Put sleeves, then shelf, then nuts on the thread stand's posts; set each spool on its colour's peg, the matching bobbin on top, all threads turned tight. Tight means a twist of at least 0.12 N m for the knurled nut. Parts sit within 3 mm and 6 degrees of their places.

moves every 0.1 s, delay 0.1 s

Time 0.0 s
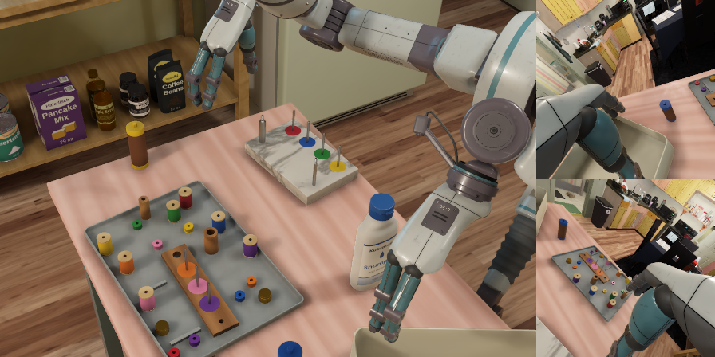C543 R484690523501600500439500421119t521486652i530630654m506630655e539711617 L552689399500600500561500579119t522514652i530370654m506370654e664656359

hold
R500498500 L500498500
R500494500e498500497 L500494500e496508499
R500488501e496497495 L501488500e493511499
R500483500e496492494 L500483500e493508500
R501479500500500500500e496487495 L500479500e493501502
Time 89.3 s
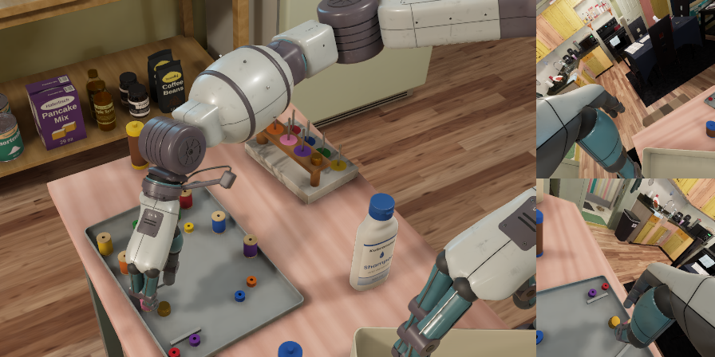C543 R459735431500600499463499407019t522530653i522586655m509554592e542669540 L551636348500600500588500547119t522514652i530370654m506370654e660629300

R500524500500499501500e501507496
R500519500
R500512501
R500506500
hold
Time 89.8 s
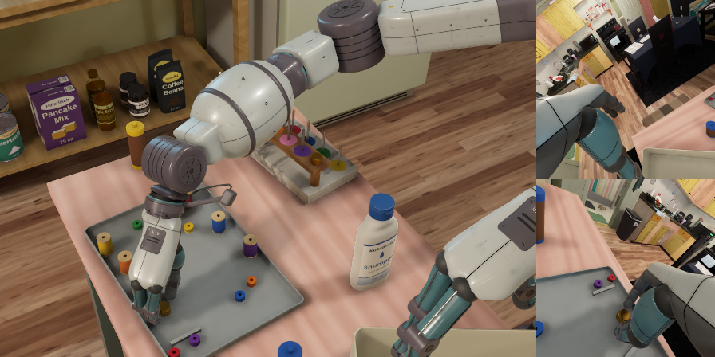C543 R459743431499600499464499407019t522530653i522586655m509554592e542672538 L551636348500600500588500547119t522514652i530370654m506370654e660628300

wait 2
Rt500503500i501496500
Rt500506500i501492500
Rt500509500i501494500
Rt500509500i501494500
Rt500503500i501495500
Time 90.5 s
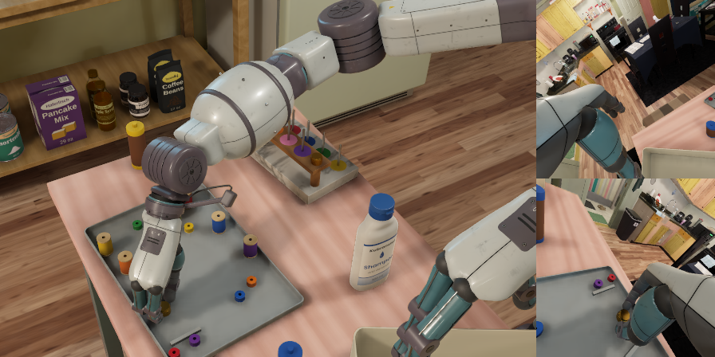C543 R459743430499600499464499407009t522537653i523579655m509554592e543672538 L551636348500600500588500547119t522514652i530370654m506370654e660629300

Rt500499500i500498499
Rt500502499i500494498m500500499
Rt501508497i501492497m500500496
Rt501511497i502490497
Rm500500496
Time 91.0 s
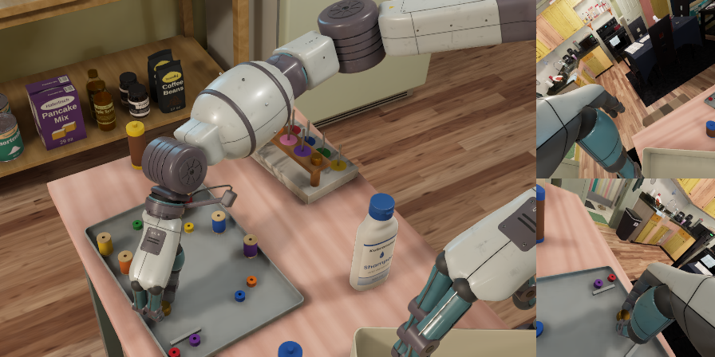C543 R459743431499600499464499407006t522538653i524577654m509554590e543672538 L551636348500600500588500547119t522514652i530370654m506370654e660629300

R500498500i501491498m500500496
R500494500m500500496
R501486503m500500496
R503475508
R508473521t501509498m500500496
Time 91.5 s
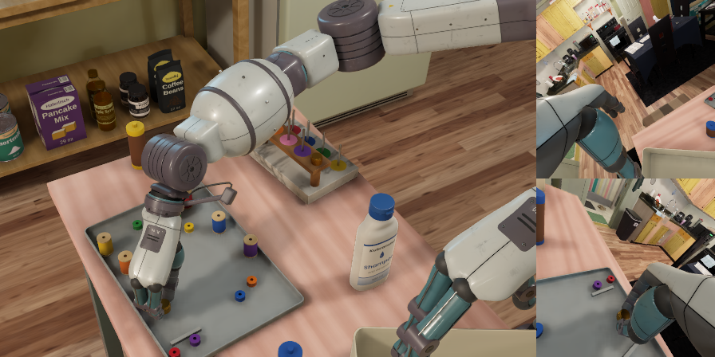C543 R459740431499600499464499407006t522539653i524577655m509554584e542671539 L550636348500600500588500547119t522514652i530370654m506370654e660629300

R515480537
R519489549
R520491552500500499500m500501498e519486549
R519490551
R519491550
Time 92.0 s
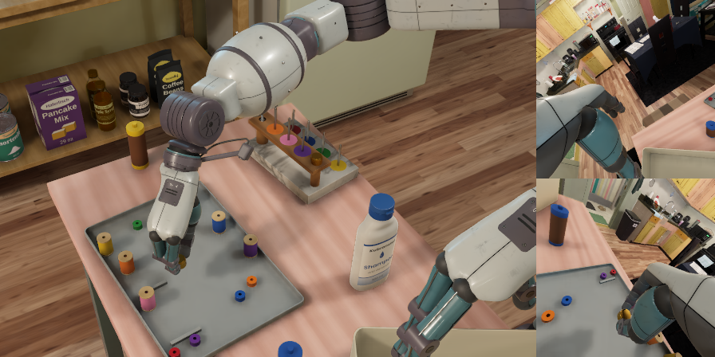C543 R467730452499600500464499407006t522539653i524577655m509555580e551663564 L551636349500600500588500547119t522514652i530370654m506370654e660628300

R521492550
R520491551
R520491552
R520491551
R520491551
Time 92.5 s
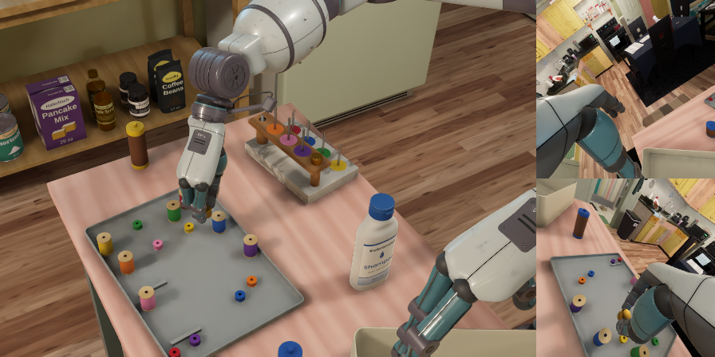C543 R476726476499600500464499407006t522539653i524577655m509555579e562657582 L551636348500600500588500547119t522514652i530370654m506370654e660628300

R519491550
R519491550
R520491551
R520490551500501499500
R520490550
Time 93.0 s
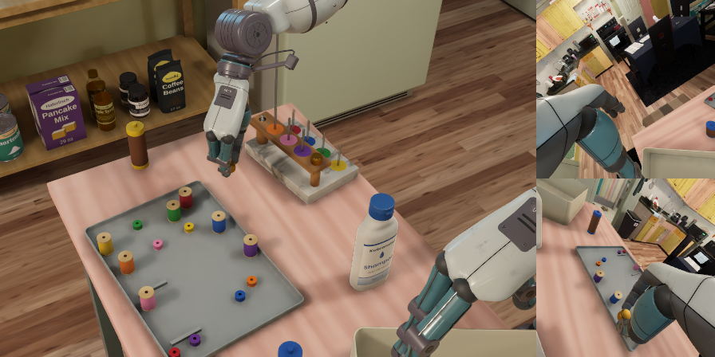C543 R486722503499600499464499407006t522539653i524577655m509555579e578644600 L550636348500600500588500547119t522514652i530370654m506370654e660629300

R520491550
R520491550
R519491550
R518491548501500499500e529475514
R515497539e522486510
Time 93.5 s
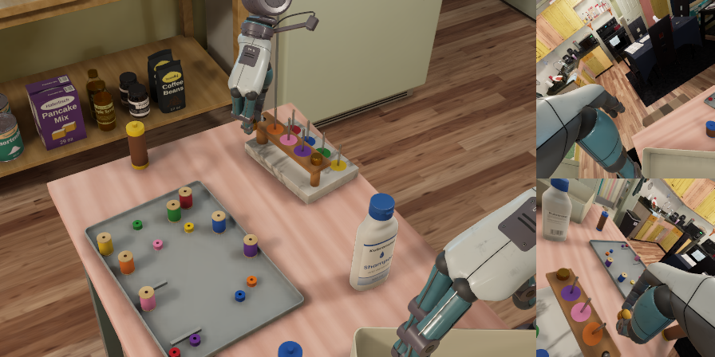C543 R496717529499600499463499407006t522539653i524577655m509555579e594628612 L551636348500600500588500547119t522514652i530370654m506370654e660629300

R509505524e512493505
R503507511e505496502
R501507503
hold
hold
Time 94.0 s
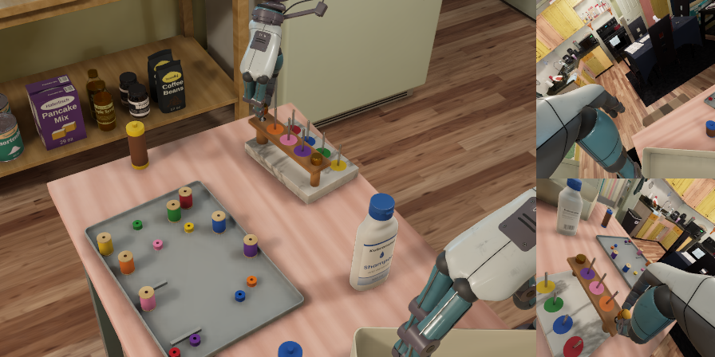C543 R500718541500600500463500407006t522539653i524577655m509555579e601623615 L551637348500600500588500547119t522514652i530370654m506370654e660629300

hold
hold
hold
R501502500499500501500
R502504501498500502500
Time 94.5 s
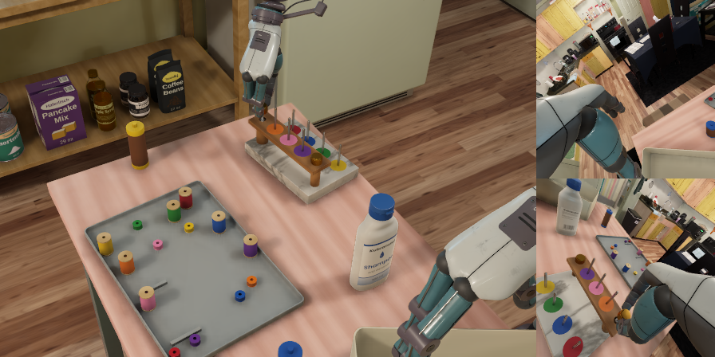C543 R500718541500600500463500407006t522539653i524577655m509555579e601623615 L551636348500600500588500547119t522514652i530370654m506370654e660629300

R503505502498500503500
R502506502498500503500
R501506501498500503500
R500506500
R500500500500500499500
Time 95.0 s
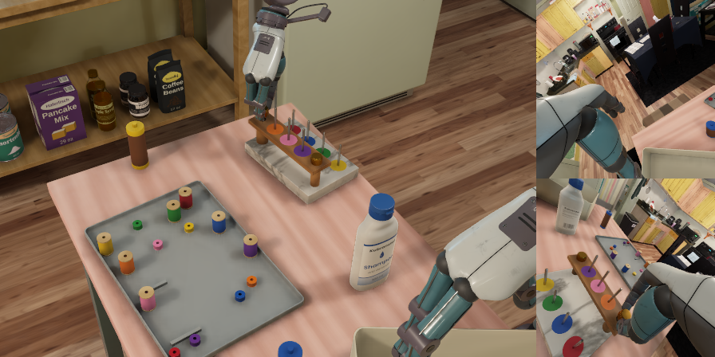C543 R501720541495600496462495407006t522539653i524576655m509555579e603623615 L551636348500600500588500547119t522514652i530370654m506370654e660629300

hold
hold
hold
hold
hold
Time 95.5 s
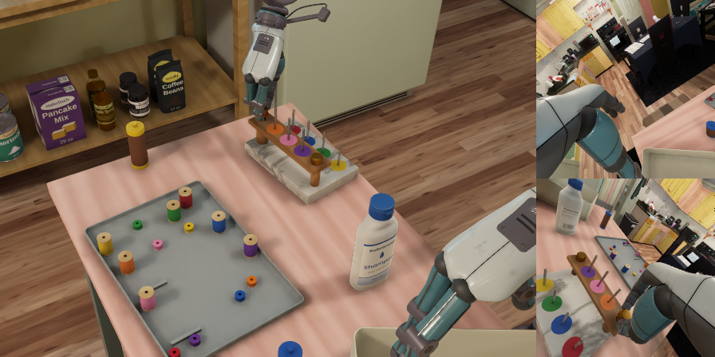C543 R501720541496600496462495407007t522539653i524577655m509555579e602623615 L550636348500600500588500547119t522514652i530370654m506370654e660629300

R501500500499511501500
R500500500499523500500
R500499500499528500500
R500499499499524500500
R500499499499520500500
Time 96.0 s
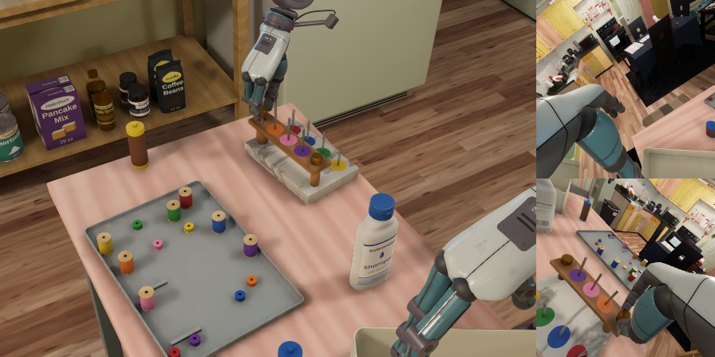C543 R501720541496600497437495423006t522539653i524577655m509555579e606616616 L551636348500600500588500547119t522514652i530370654m506370654e660629300

R500499499499518500500
R500499499499517500500
R500499499499517500500e503493500
R500499499499518500500
R500500499499519500500
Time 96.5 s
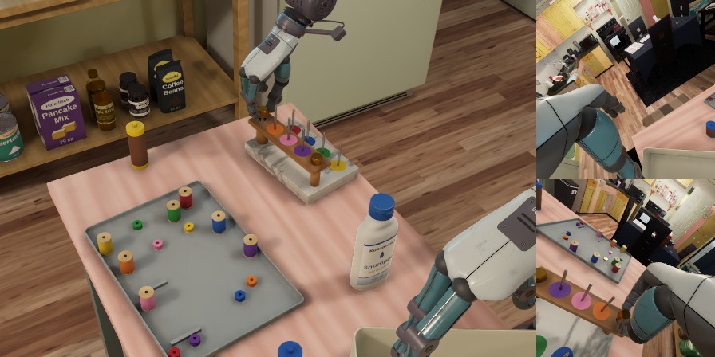C543 R501720541496600497415495447006t522539653i524577655m509555579e606610615 L550637348500600500588500547119t522514652i530370654m506370654e660629300

R500500501499519500500
R499500500499519500500
R499500500499523500500
R499500500499530499500
R499499500499530500500
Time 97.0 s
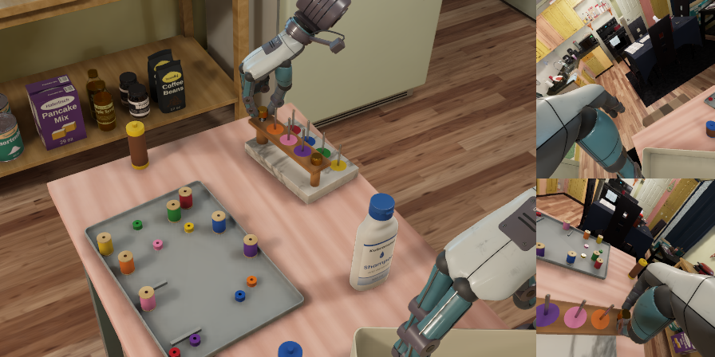C543 R501720541496600496403495477006t522539653i524577655m509555579e607614616 L551636348500600500588500547119t522514652i530370654m506370654e660629300

R499500499500518500500
R500500500
hold
hold
R500500500500500500500t501505499i501495499
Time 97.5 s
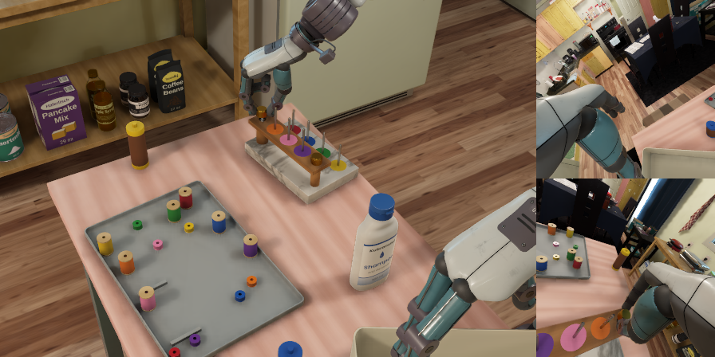C543 R501720541496600497400496504006t522539653i524577655m509555579e605618616 L550636348500600500588500547119t522514652i530370654m506370654e660629300

Rt500501500i500499500
Rt500499500i500501500
hold
Rt500499500i500501500
Rt500499500
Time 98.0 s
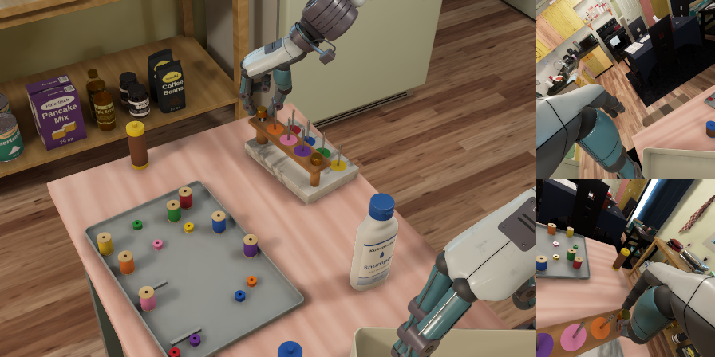C543 R501720541496600497400496505009t521537653i523578655m509555579e605618616 L551636348500600500588500547119t522514652i530370654m506370654e660629300

Rt500496500i499504500
Rt500493500i499507500m500499506
Rt500495500m500499505
Rt500497500m500499508
Rm500500504
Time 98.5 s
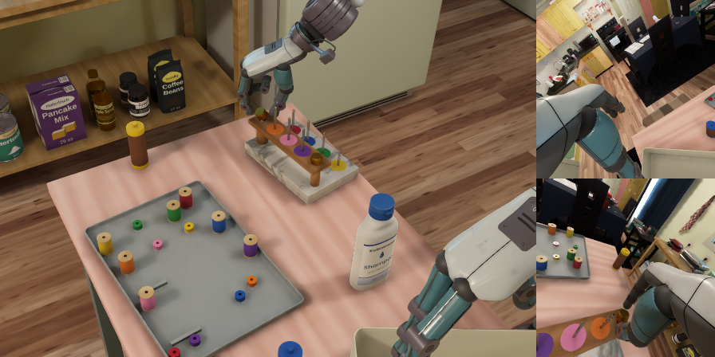C543 R501720541496600497400496505018t521531653i523585655m509554584e605618616 L551636348500600500588500547119t522514652i530370654m506370654e660629300

hold
R502501498m500500503
R505505495
R507508495
R508506500m499500503
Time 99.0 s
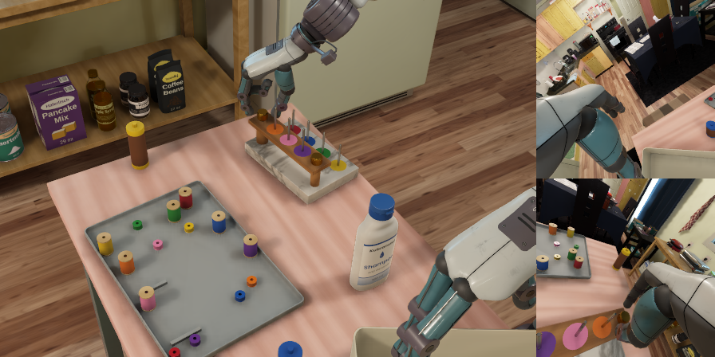C543 R502721540495600497400496505018t521531653i522586655m509554590e605618616 L551636348500600500588500547119t522514652i530370654m506370654e660629300

R506502505
R504500507m500501502
R502500508i500498499
R502500508
R503500507i500496499
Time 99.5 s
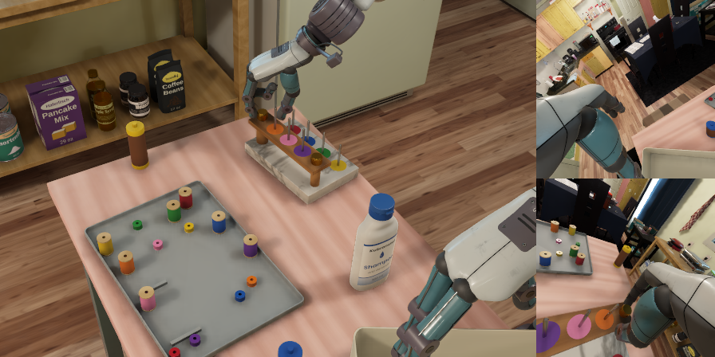C543 R504722542495600497400496504020t521531653i522589655m509554593e607616616 L550636348500600500588500547119t522514652i530370654m506370654e660629300

R504499506i500495499
R505499505i500495499
R506500505i500494499
R507500504
R508499502
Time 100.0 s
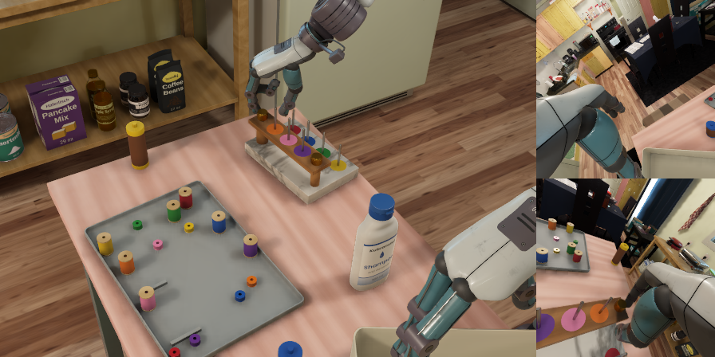C543 R506722545495600497400496505020t521531653i522588655m509555593e609614617 L550636348500600500588500547119t522514652i530370654m506370654e660629300

R508499501i500495499
R508500503
R501500504
R484500503i500498500
R475500495i499502501
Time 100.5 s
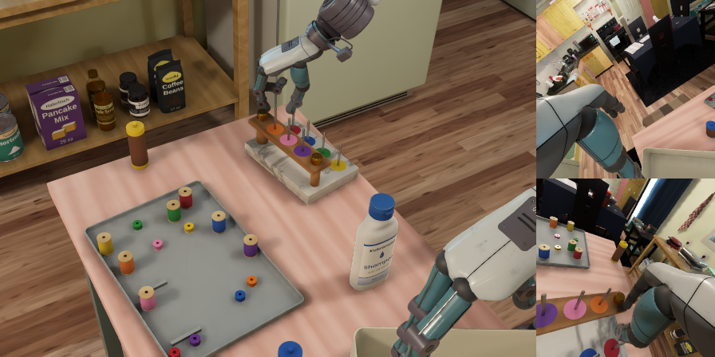C543 R509722547495600497400496505017t521531653i523582654m509555593e611612617 L551636348500600500588500547119t522514652i530370654m506370654e660629300

R483501481i499503501
R496500475
R504499486
R506498500i500501500
R505499507
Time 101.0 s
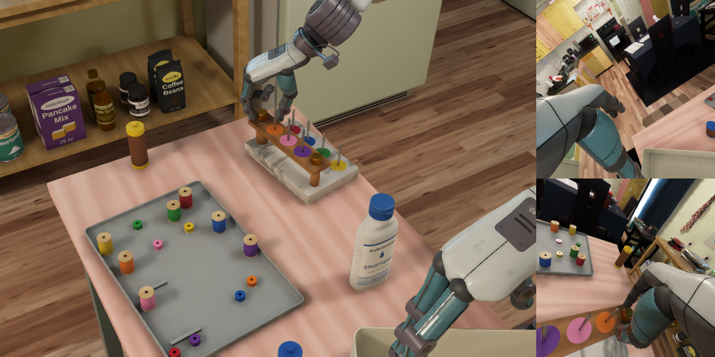C543 R503722540496600497400496504020t521530653i522586655m509555593e605617616 L550637348500600500588500547119t522514652i530370654m506370654e660629300

R503500508
R502501508
R503500508i500495499
R504500507
R505500505i500495499
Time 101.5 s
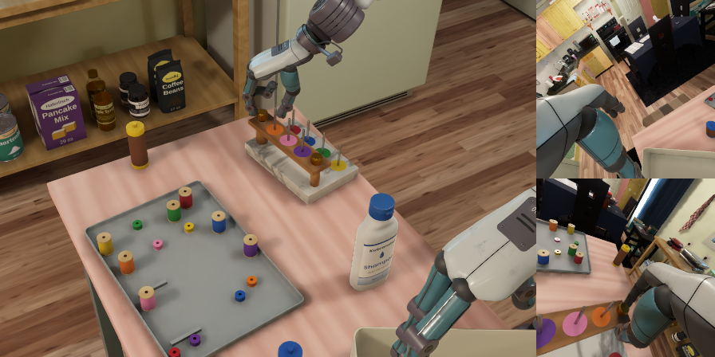C543 R504722544495600497400496505020t521531653i522588655m509555593e608615616 L550637348500600500588500547119t522514652i530370654m506370654e660629300

R506500504
R507500504i500495499
R508500502i500494499
R508499501
R508499503i500495499
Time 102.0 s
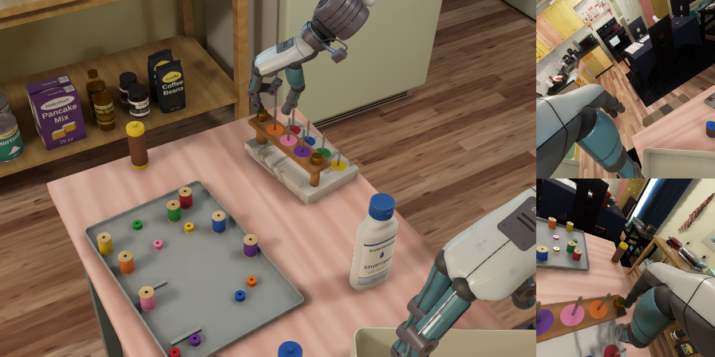C543 R507722546495600497400496505019t521531653i522586655m509555593e610612617 L550636348500600500588500547119t522514652i530370654m506370654e660629300

R507500504
R504500503
Ri499502500
Ri499504501
hold
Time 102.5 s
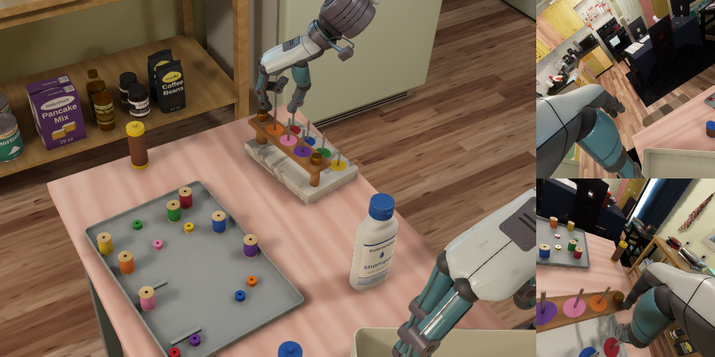C543 R510722547495600497400496505018t521531653i523583654m509555593e612611617 L551636348500600500588500547119t522514652i530370654m506370654e660629300

R494500500
R480500500
R474501494
R483501480
R496500475
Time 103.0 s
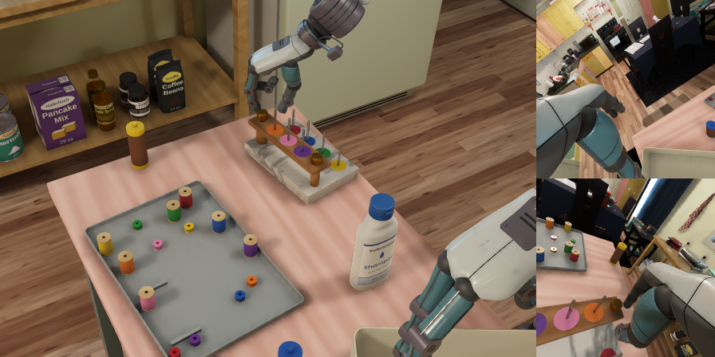C543 R503722546496600497400496505019t521531653i522585655m509555593e608614616 L551636348500600500588500547119t522514652i530370654m506370654e660629300

R504499486
R507499500
R505500506e506498502
R502500508e506499502
R501500508
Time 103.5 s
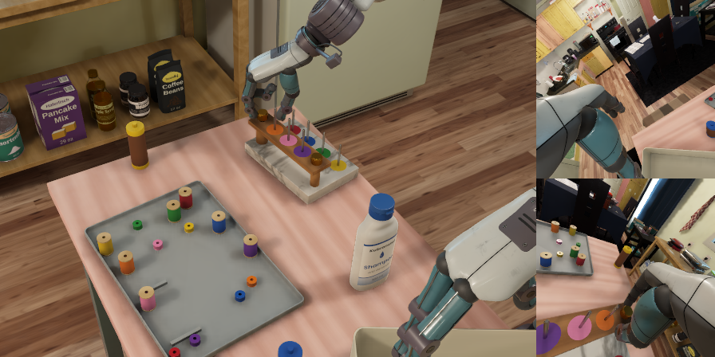C543 R504722541495600497400496504021t521530653i522588655m509555593e606617616 L551636348500600500588500547119t522514652i530370654m506370654e660629300

R503500508i500496499
R504500506
R505500505
R506500504i500496499
R507500504
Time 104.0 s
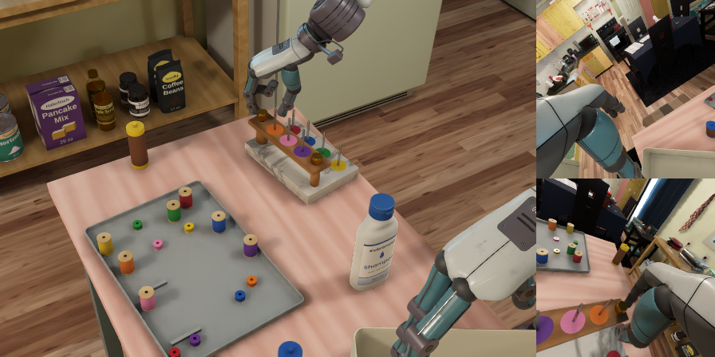C543 R505722544495600497400496505020t521531653i522588655m509555593e608615617 L550636348500600500588500547119t522514652i530370654m506370654e660629300

R508500502i501495499
R508500502
R508499503
R501499503
R485499502
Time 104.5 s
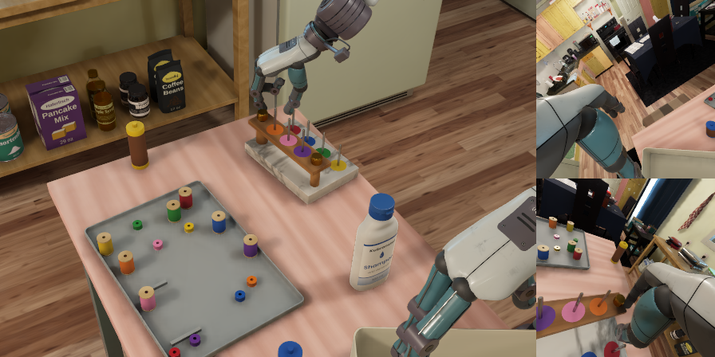C543 R509722546495600497400496505018t521531653i523584654m509555593e611612617 L551636348500600500588500547119t522514652i530370654m506370654e660629300

R475500495i499501501
R483501481i499502501
R496501476
R504500487i500501500
R506498500
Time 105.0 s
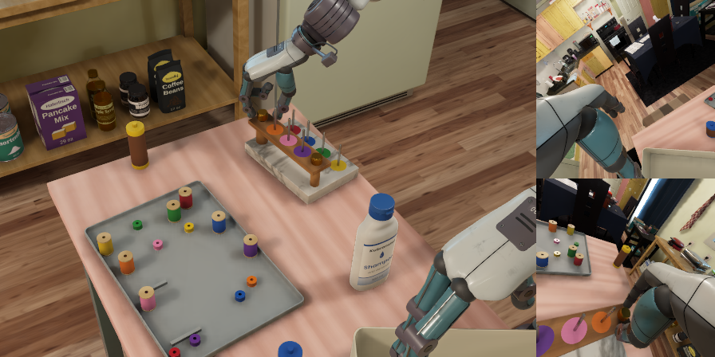C543 R502722540496600497400496504020t519529653i522585655m509555593e605618616 L550637348501600500588500547119t522514652i530370654m506370654e660629300

R505499506t502501500
R503500507
R501501508
R502501508i500496499
R504500507
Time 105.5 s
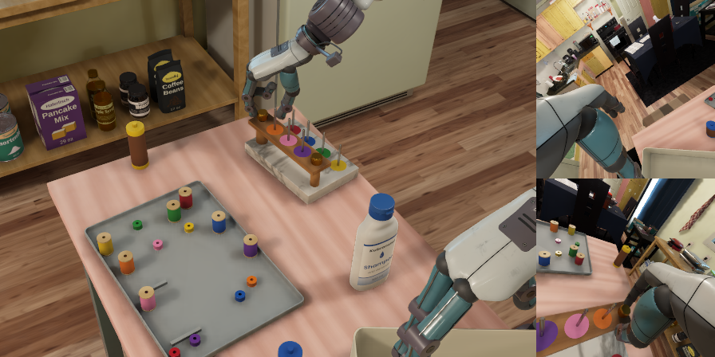C543 R504722543495600497400496504020t521530653i522588655m509555593e607615616 L550637348500600500588500547119t522514652i530370654m506370654e660629300

R506499505i500496499
R507500504
R507500503
R507500502
R507499501i500495500
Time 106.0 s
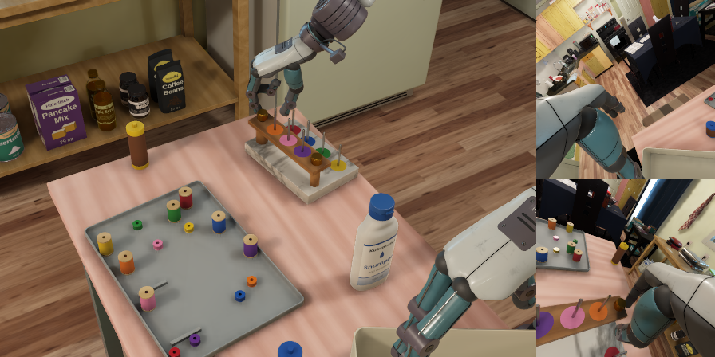C543 R506722545495600497400496505020t522530653i522587655m509555593e609613617 L550636348500600500588500547119t522514652i530370654m506370654e660629300

R508499503
R502500504
R485500503i500497499
R475500495i500501500
R483501481i500503500
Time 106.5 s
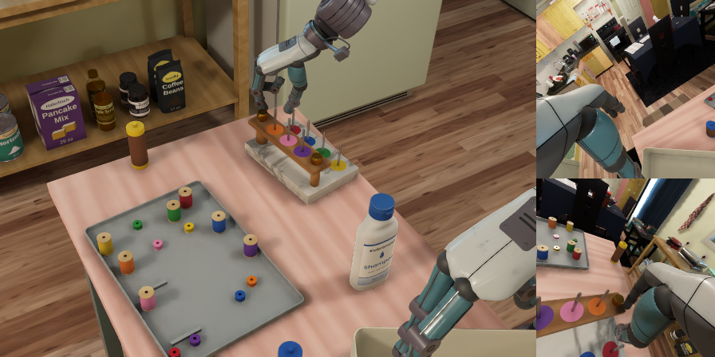C543 R505722547495600497400495505018t522530653i523582654m509555593e608614616 L551636348500600500588500547119t522514652i530370654m506370654e660629300

R496501475
R504499486
R507498500
R505499507t502502500
R502501508
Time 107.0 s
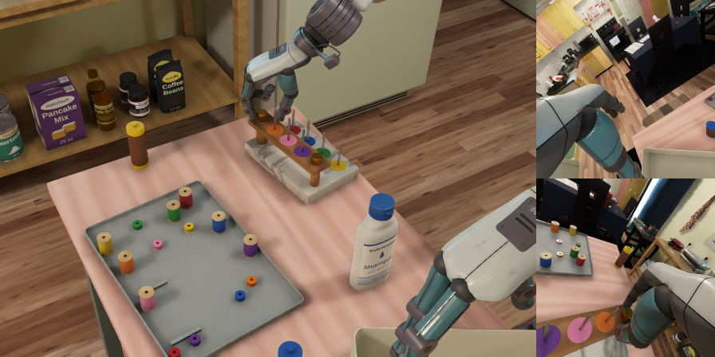C543 R504722540495600497400496504021t521530653i523588655m509555593e606616616 L551636348500600500588500547119t522514652i530370654m506370654e660629300

R501501508
R503500507i500496500
R504500506
R505500506
R506500505i500495499
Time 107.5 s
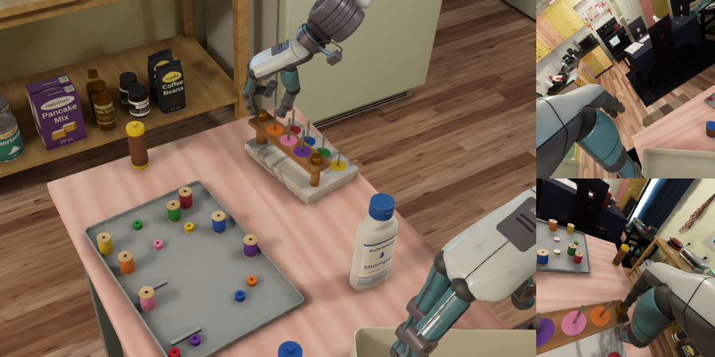C543 R505722544495600497400496505020t521531653i522588655m509555593e608614616 L550636348500600500588500547119t522514652i530370654m506370654e660629300

R507500504
R507500502
R508500501i500495499
R508499503e507498502
R502499504
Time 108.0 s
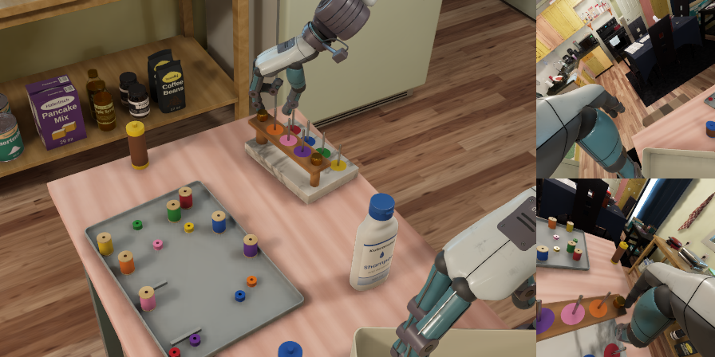C543 R508722546496600497400496505019t521531653i522585655m509555593e611612617 L550636348500600500588500547119t522514652i530370654m506370654e660629300

R485499502
R475501495i500502500
R482501481
R495500475i500503500
R505499486
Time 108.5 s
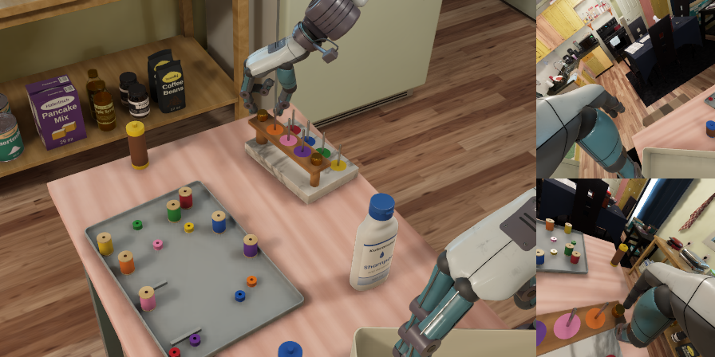C543 R502722543496600497400496504018t521531653i523584654m509555593e606616616 L551636348500600500588500547119t522514652i530370654m506370654e660629300

R507498500
R505499507
R502500508
R501501508i499497500
R502501507i500496500
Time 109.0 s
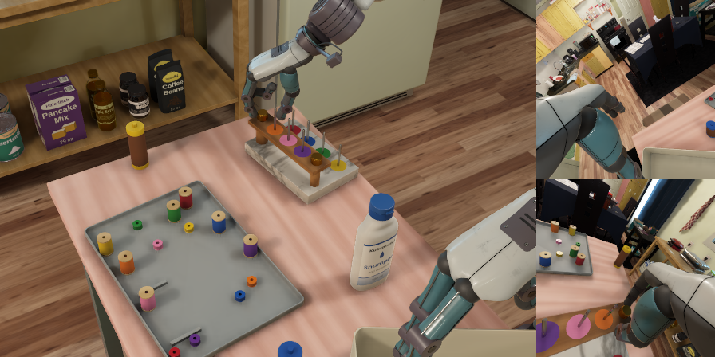C543 R504722542495600497400496504021t521530653i523588655m509555593e607616616 L551636348500600500588500547119t522514652i530370654m506370654e660629300

R504500506i500496500
R506500505i500496500
R507500505
R507500504i500495499
R507500502
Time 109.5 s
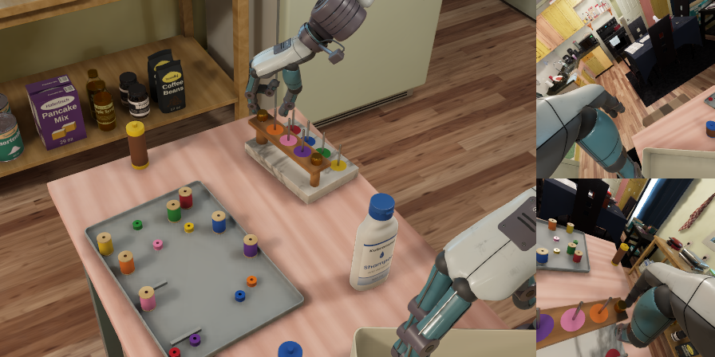C543 R506722545495600497400496505020t521531653i522588655m509555593e609613617 L551636348500600500588500547119t522514652i530370654m506370654e660629300

R507500501i501494499
R508500503i500495499
R507500504
hold
R501500501i500502500
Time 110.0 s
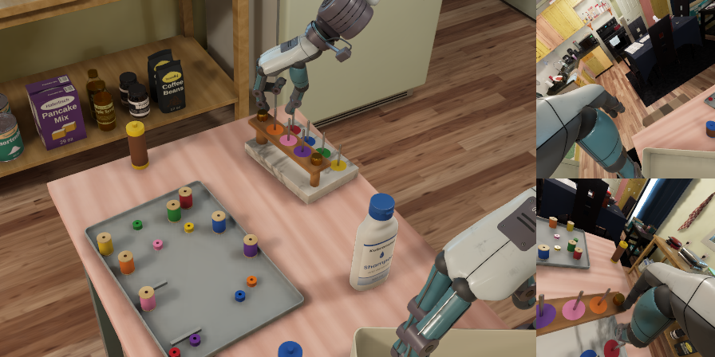C543 R509722547495600497400496505017t521531653i523582654m509555593e611611617 L551636348500600500588500547119t522514652i530370654m506370654e660629300

Ri500503500
hold
R495500500
R481499500
R475499494
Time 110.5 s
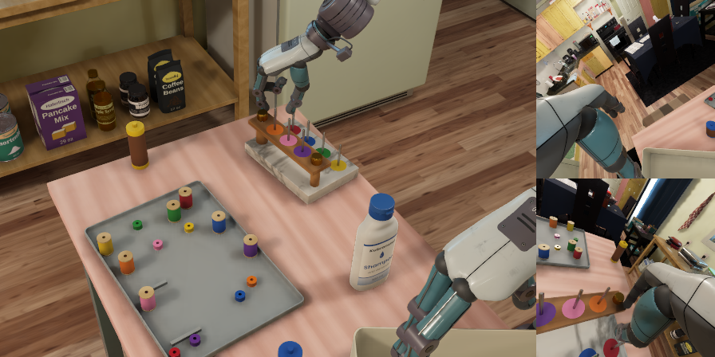C543 R509722547495600497400496505019t521531653i523585654m509555593e611611617 L551636348500600500588500547119t522514652i530370654m506370654e660629300

R483500480
R496501475
R504500486
R507499501
R505499507
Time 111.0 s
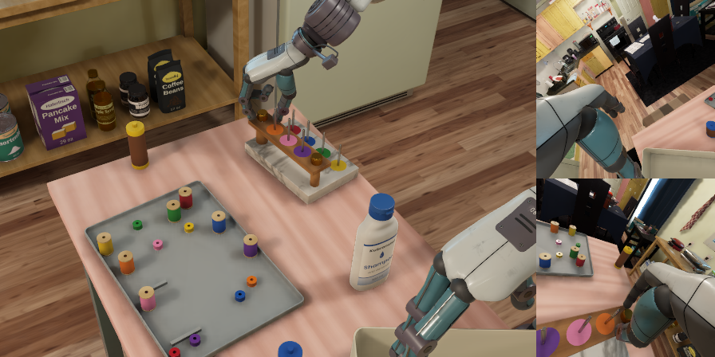C543 R502722540496600497400496505019t521531653i523585654m509555593e604617615 L550637348501600500588500547119t522514652i530370654m506370654e660629300

R502500508
R502501508
R503500507i499497500
R504500506i499496500
R505500505
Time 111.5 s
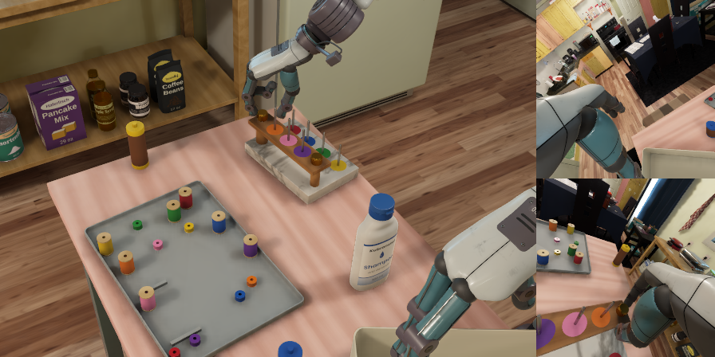C543 R504722543496600497400496505020t521531653i522588655m509555593e607615616 L550637348500600500588500547119t522514652i530370654m506370654e660629300

R506500505i500495500
R506499504
R507500502i500494499
R508500501
R508500503
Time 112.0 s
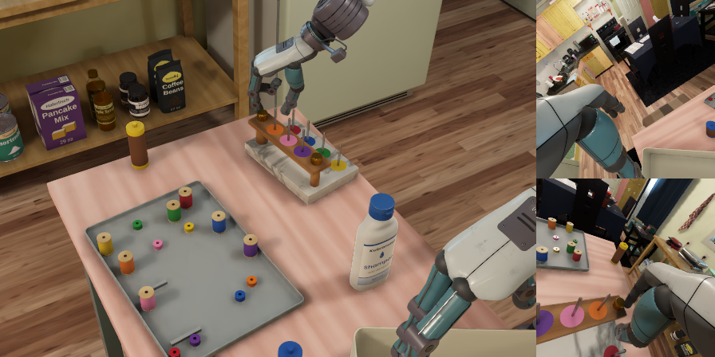C543 R507722546495600497400496505019t521531653i522586655m509555593e609612617 L550636348500600500588500547119t522514652i530370654m506370654e660629300

R502499504i500496499
R485499502
R475500495i500502500
R482501481
R496501476i500503500
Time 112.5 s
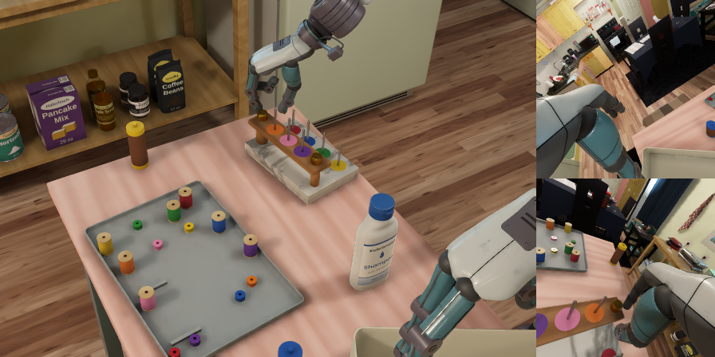C543 R502722545496600497400496505018t521531653i523583654m509555593e606615616 L551636348500600500588500547119t522514652i530370654m506370654e660629300

R505500486
R507499500
R505499507e506498502
R502500508
R501501508
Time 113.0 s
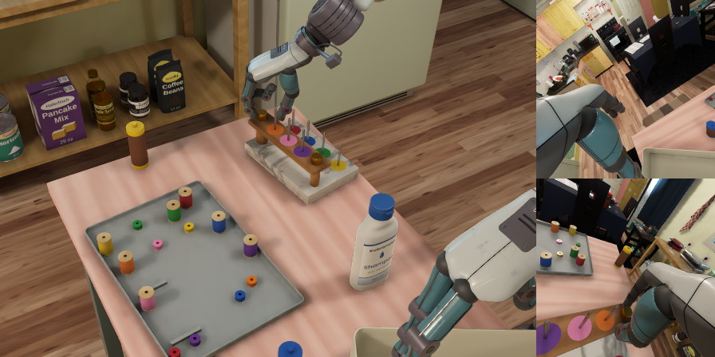C543 R504722541495600497400496504020t521531653i523588655m509555593e606616616 L551636348500600500588500547119t522514652i530370654m506370654e660629300

R503501508i500496500
R504500506i499496500
R505499505
R506500505i500496500
R507500504i500495499
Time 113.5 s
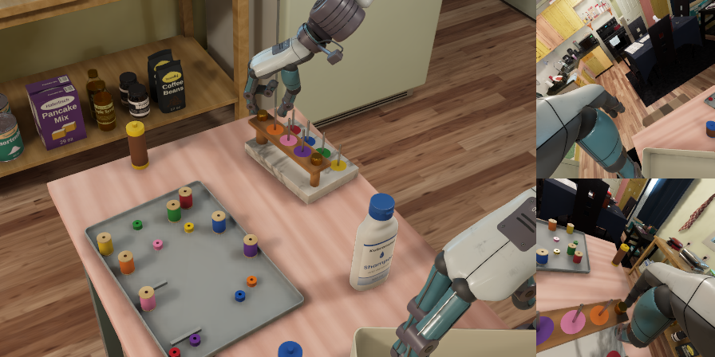C543 R505722544495600497400496505020t521531653i522588655m509555593e608614617 L550636348500600500588500547119t522514652i530370654m506370654e660629300

R507500502
R508500501i500495499
R508500503
R501499504i500496499
R485499502
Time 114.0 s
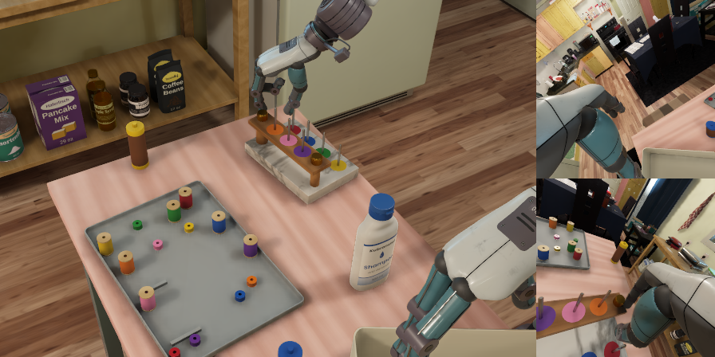C543 R508722546495600497400496505018t521531653i523585655m509555593e611612617 L550636348500600500588500547119t522514652i530370654m506370654e660629300

R476500495i500502500
R483501481
R495501475
R504499486i500502500
R507499500
